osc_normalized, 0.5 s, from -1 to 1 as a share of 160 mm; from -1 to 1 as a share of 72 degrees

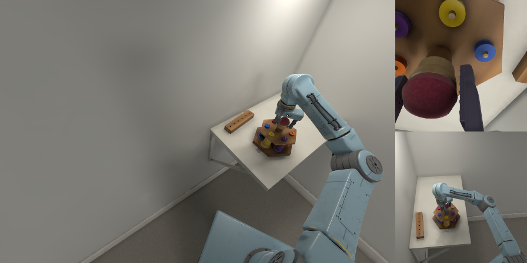R 622 98 143, 0 0 -100, -2 100 0, 58. Base. Camera 10 218 657, 59 28 -76, 43 -90 0

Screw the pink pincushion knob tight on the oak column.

[-0.054, -0.044, 0.002, 0.002, 0.000, 0.290, -0.18, 0.000, 0.000, 0.000]
